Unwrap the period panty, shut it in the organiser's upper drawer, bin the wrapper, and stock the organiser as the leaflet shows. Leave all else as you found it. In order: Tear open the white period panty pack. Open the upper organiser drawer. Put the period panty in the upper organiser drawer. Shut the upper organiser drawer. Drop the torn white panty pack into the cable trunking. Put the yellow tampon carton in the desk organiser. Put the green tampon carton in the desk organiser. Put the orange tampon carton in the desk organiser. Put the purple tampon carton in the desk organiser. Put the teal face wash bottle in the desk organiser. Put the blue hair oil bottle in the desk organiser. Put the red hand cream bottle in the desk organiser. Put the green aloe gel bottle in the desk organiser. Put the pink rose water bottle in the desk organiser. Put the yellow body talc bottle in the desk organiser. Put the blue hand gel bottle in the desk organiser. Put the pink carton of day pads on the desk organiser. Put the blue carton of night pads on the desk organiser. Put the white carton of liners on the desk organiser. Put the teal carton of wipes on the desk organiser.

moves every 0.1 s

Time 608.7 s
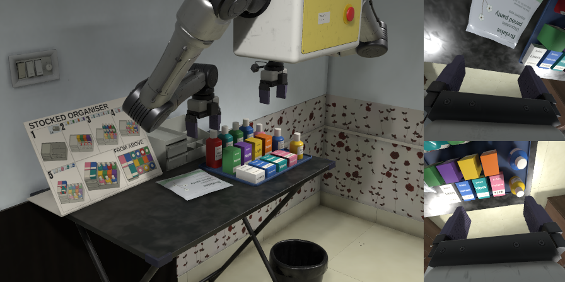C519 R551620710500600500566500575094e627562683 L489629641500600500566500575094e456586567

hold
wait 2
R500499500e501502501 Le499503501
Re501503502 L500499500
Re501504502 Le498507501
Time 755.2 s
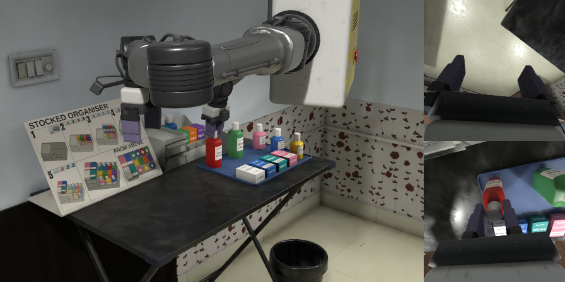C519 R497647694489599509567500575030e561566733 L457592529500600500532500595094e484541452

R500500500500500500496
R500500500500500500496
R500500500500500500496
R500500500500500500496
hold
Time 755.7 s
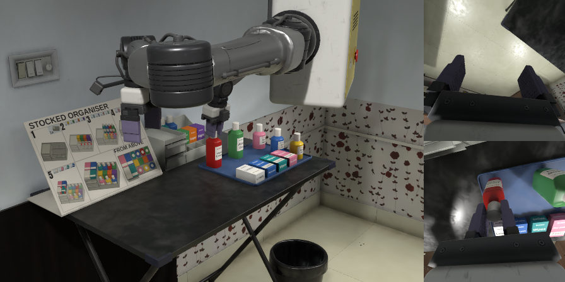C519 R497647694489599509567500575024e561566733 L457592529500600500532500595094e484541452

R500500500500500500496
R500500500500500500505
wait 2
R499496502
R497492505
R493485513
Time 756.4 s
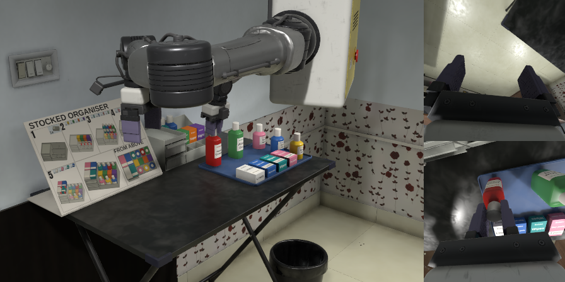C519 R496645696490599509567500575023e562566733 L457592529500600500532500595094e484541452

R488480521
R484475529
R482472535
R481472537
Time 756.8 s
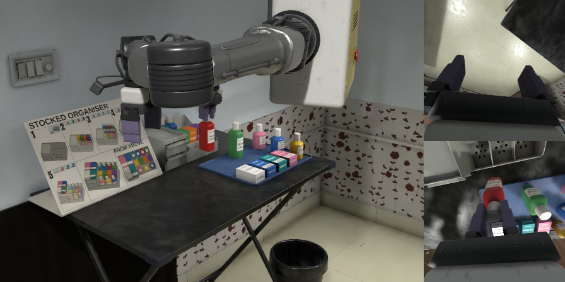C519 R489634709490599509567500575023e564560734 L457592529500600500532500595094e484541452

R480472537
R479473537e497486502
R479475538
R479480539
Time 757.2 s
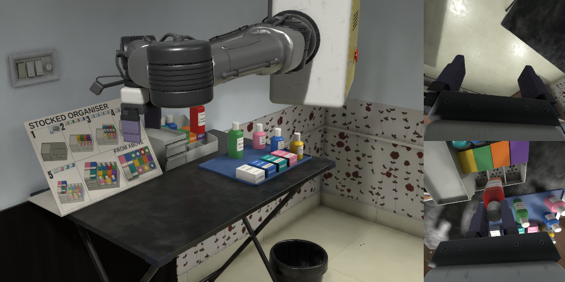C519 R480623726490599509567500575023e563555735 L457592529500600500532500595094e484541452

R479485539
R479492538
R481498534
R487502525
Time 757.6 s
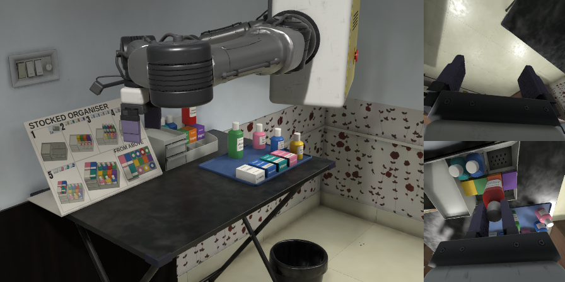C519 R472620741489599509567501575023e557555734 L457592529500600500532500595094e484541452

R492504516
R496504507
R499501502
hold
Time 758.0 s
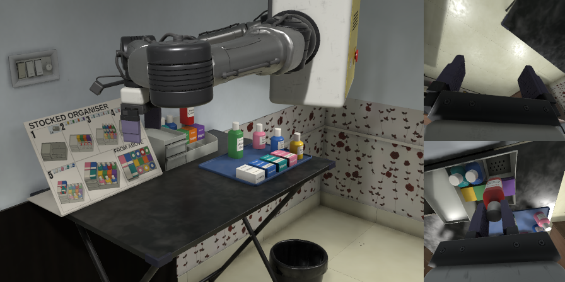C519 R470622744489599509567500575023e554556734 L457592529500600500532500595094e484541452

hold
R496499503
R492499506
R487499510500499500500
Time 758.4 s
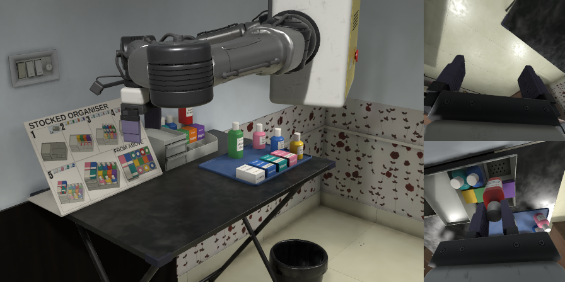C519 R468622746490599509566500575023e552556733 L457592529500600500532500595094e484541452

R484500513
R484505513500499500500
R487512511
R493521506
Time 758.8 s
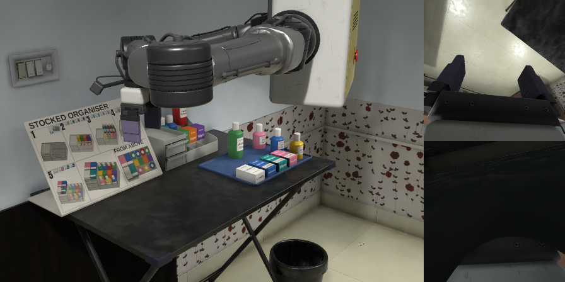C519 R462625751489599509566500576023e545559731 L457592529500600500532500595094e484541452

R497527502e491509495
R499530500e492510495
R500529500e493512495
R500527499
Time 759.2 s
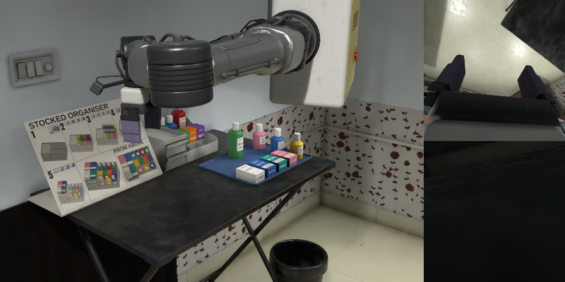C519 R462639751490599509566500576023e541564729 L457592529500600500532500595094e484541452

R499525498
R498520498
R499514499
R500508500
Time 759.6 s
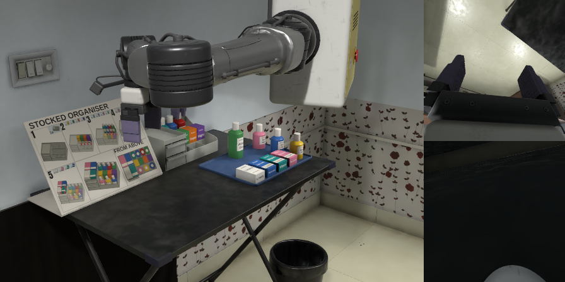C519 R461646751489599509566500576023e538568726 L457592529500600500532500595094e484541452

R500505500499500500510
R500502500499500500507
hold
hold
